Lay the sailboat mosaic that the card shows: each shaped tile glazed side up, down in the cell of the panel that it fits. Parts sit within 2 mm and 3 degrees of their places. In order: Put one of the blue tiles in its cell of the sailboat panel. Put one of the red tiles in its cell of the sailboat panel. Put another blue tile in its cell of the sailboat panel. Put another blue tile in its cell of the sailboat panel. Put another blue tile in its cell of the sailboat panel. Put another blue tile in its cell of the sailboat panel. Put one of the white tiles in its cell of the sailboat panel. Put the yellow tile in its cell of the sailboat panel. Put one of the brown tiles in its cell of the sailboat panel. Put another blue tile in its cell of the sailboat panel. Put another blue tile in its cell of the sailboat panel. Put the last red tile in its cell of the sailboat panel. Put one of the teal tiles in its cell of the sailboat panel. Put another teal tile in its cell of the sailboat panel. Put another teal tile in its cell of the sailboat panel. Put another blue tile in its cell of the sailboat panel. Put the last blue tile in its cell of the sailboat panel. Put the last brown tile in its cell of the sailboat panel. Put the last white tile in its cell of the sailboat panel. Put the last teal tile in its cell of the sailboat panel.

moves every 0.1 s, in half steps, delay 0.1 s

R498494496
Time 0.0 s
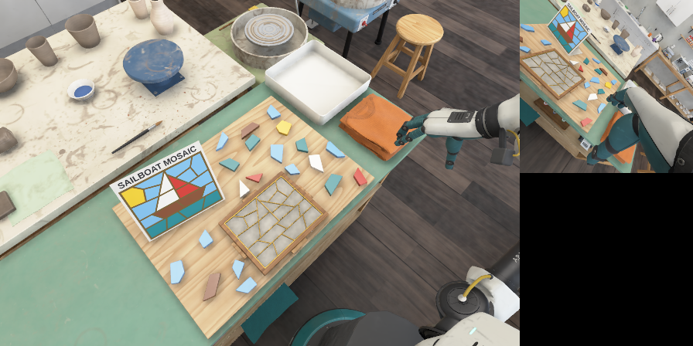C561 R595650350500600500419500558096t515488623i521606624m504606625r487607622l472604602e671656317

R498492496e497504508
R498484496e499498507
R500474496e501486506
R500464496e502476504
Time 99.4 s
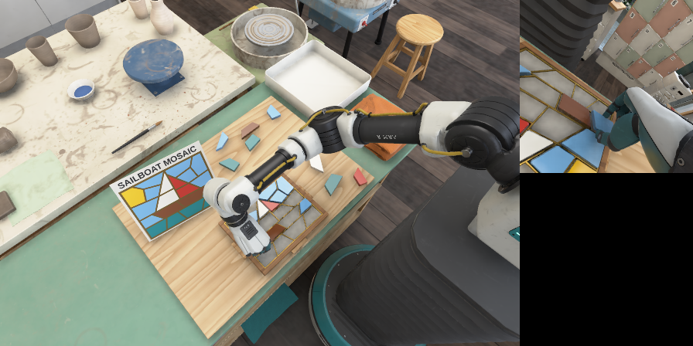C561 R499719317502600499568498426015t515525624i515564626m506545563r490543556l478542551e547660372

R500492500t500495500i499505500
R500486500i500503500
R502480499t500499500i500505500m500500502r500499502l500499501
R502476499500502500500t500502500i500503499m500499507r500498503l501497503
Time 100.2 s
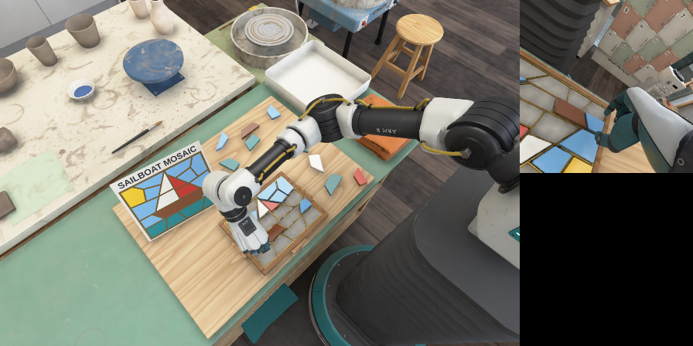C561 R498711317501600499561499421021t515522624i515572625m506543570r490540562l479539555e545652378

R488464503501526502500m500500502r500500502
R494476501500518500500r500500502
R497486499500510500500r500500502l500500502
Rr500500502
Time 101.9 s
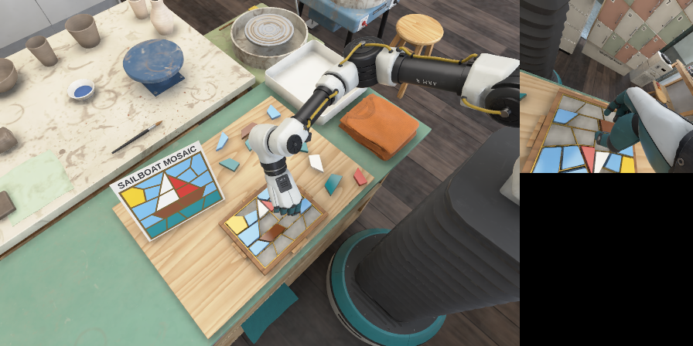C561 R523704343500600500543500410020t515522624i515571625m506543574r490540566l479539559e570638410

B470501499
B484501500
hold
hold
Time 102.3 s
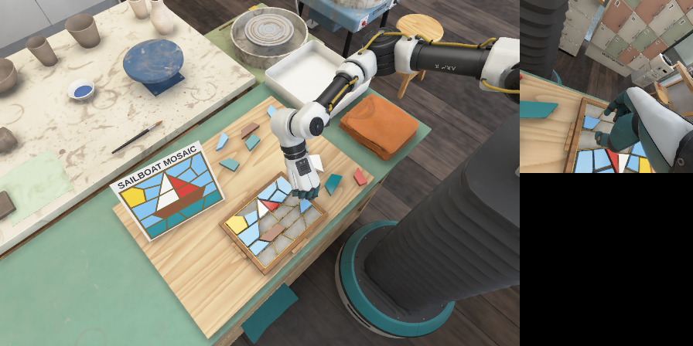C561 R534704353500600500543500410020t515522624i515571625m506543574r490540566l479539559e581640418

hold
hold
hold
hold
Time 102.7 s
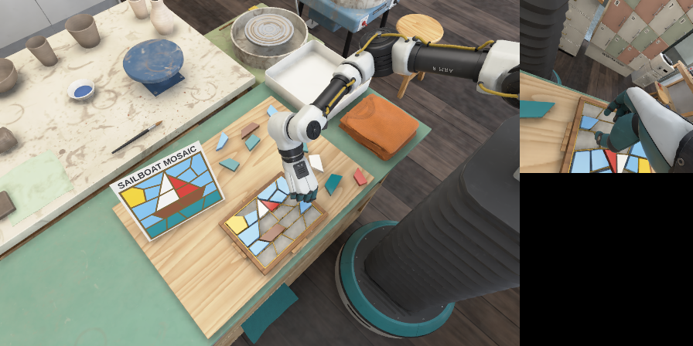C561 R532704351500600500543500410020t515522624i515571625m506543574r490540566l479539559e581638419

hold
hold
hold
R532504508505496491500t500494500i500506500
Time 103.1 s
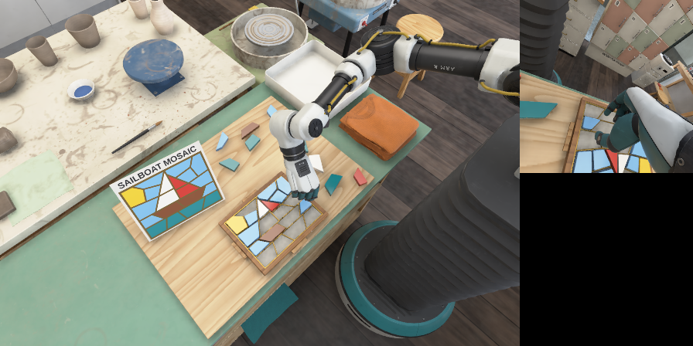C561 R533704352500600500543500410020t515522624i515571625m506543574r490540566l479539559e581638419

R566510522509490481500t500485500i500515500
R596518537513486470500
R616524546517482464500
R622528550521480463500
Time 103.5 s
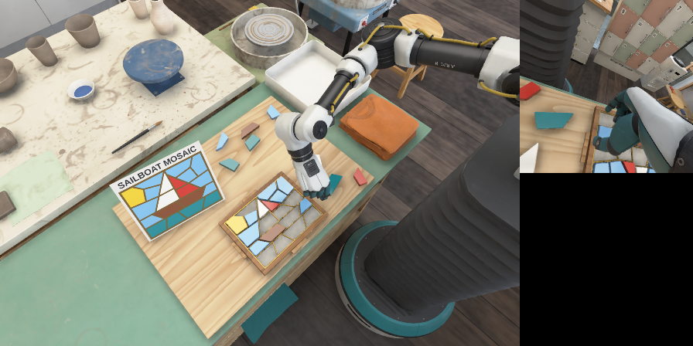C561 R545707357512599507548500413038t515511624i515583625m506543574r490540566l479539559e582633422

R622530550522478465500
R611528546520482470500
R595522540517486478500
R569514529511490485500
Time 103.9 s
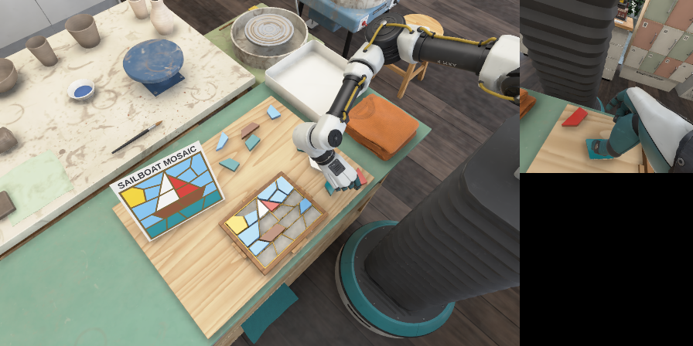C561 R570713368533591524560499420043t515507624i515586625m506543574r490540566l479539559e585634425

R546508517507494491500
R525504507504498494500
hold
hold
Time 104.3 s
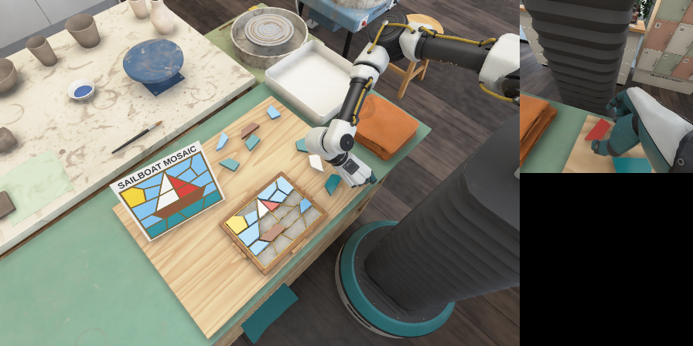C561 R581716373539587531564498423043t515507624i515586625m506543574r490540566l479539559e587634427

hold
hold
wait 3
R498498496
hold
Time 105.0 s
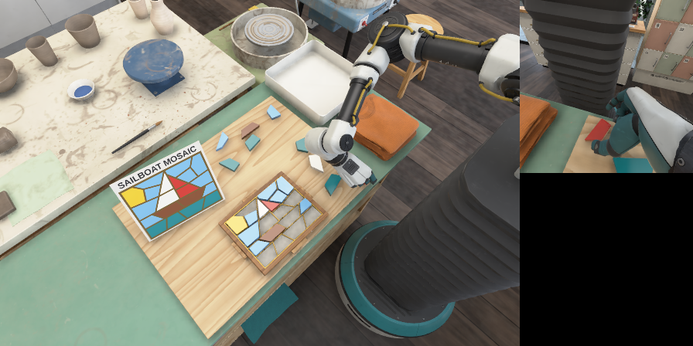C561 R581716373540587531564498423043t515507624i515586625m506543574r490540566l479539559e587634426

hold
hold
R504516500t500506500i500495500
R507534501
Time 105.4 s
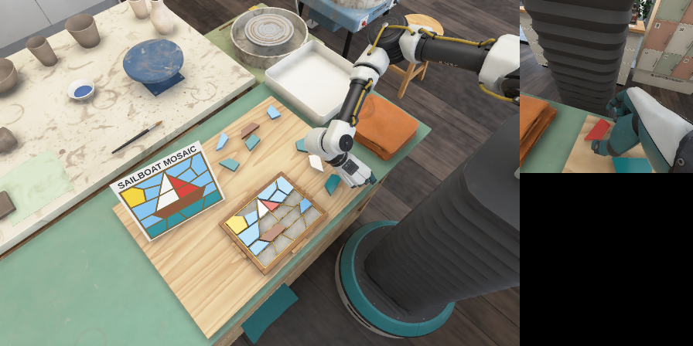C561 R581716373539587531564498423042t515507624i515586625m506543574r490540566l479539559e588635426

R507538501i500495500
R502528499501498502500t500504500i500495500
R501518497t500503500i500495500
R500508496t500503500i500495500
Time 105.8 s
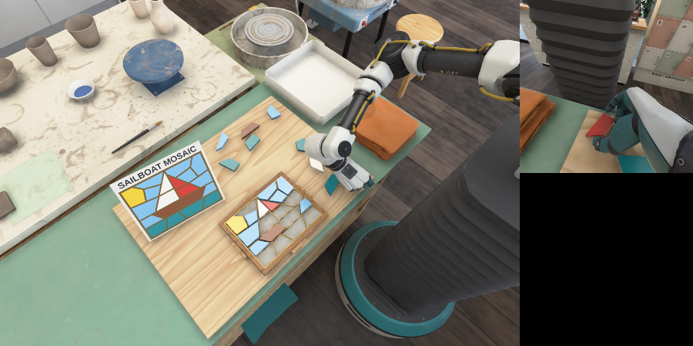C561 R582724373539587531564498423033t515514624i515579625m506543574r490540566l479539559e594647425

Rt500504500i500495500
Rt500504500i500495500
Rt500499500i500499500
Rt500504499i501495499r500500499
Rt500509499i501491499m500500497r500500497l500500498
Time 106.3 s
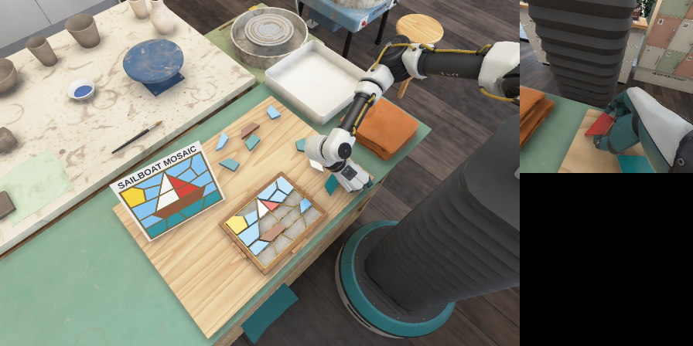C561 R582725373539587531565499424029t515515624i515576626m506543574r490540566l479539559e596649424

R500494500t501513498i502488498
R500486500i501489498m500500497r500500497l501500497
R501476497t501513498i501487498m500500497r500500497
R501466497m500500497r500500497l501501498
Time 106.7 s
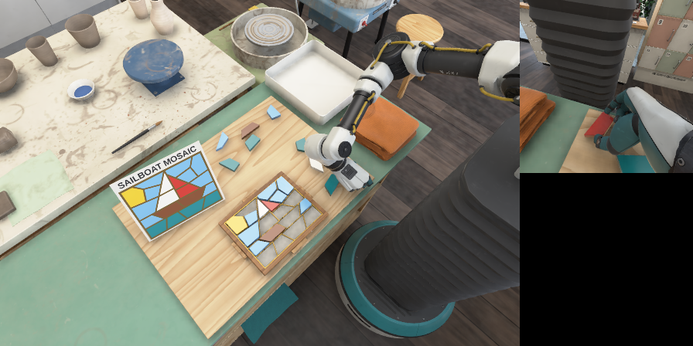C561 R582723373539587531564499424027t515517624i515574625m506543571r490540563l479539557e595647425

R496460495500502500500m500500497r500500497l500500498
R472466486502516499500m500500497r500500497l500500498
R445476473500530500500
R417486464499544498500m500500497r500501497l500501498
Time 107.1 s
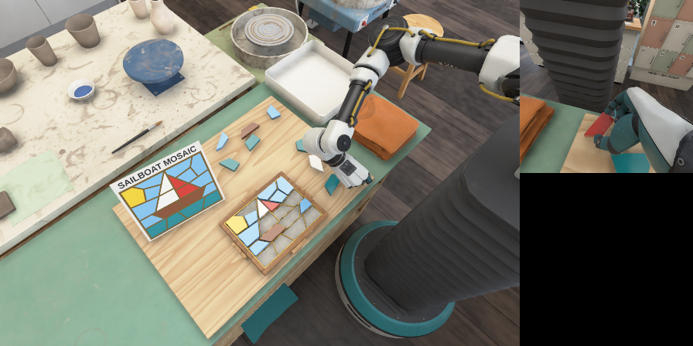C561 R578716371541587529559499419027t515517624i515574625m507543567r491540559l479539554e588637426

R397492457499556498500
R389496454500560500500
R389496454501560502500m500501498r499501499l500501499
R391496453501560502500
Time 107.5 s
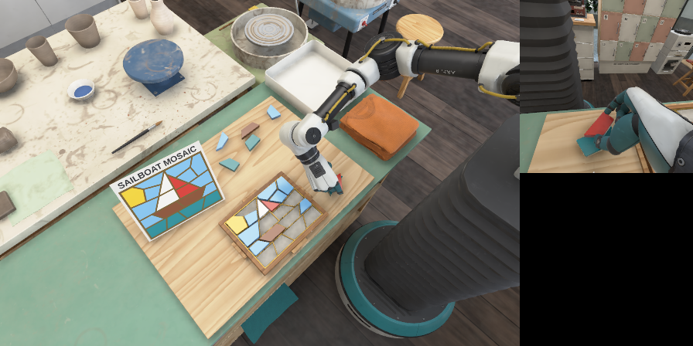C561 R557715362549586510523498403027t515517624i515574625m507543564r491541557l479540552e587644421

R391498453500560500500
R389498454500560500500m500501499r500501499l500501499
R392498457501558502500
R405498460501554502500
